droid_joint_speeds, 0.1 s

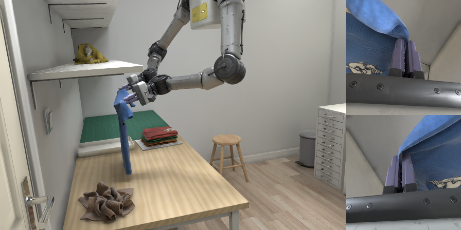R joints 34 36 -87 101 -39 -69 13, 490 -144 396, 95 0 -32, -32 0 -95, 3. L joints 7 24 -50 98 -49 -49 -9, 491 128 379, 95 0 -32, 32 -1 95, 3. Torso joints 764. Base. Camera 604 1384 576, -24 -95 -22, -96 26 -6

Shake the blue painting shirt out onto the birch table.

[0.08, -0.16, 0.04, -0.44, -0.26, 0.19, 0.24, 1.00, 0.22, -0.10, -0.04, -0.46, -0.45, 0.20, 0.50, 1.00, 0.000, 0.000, 0.000, 0.00]
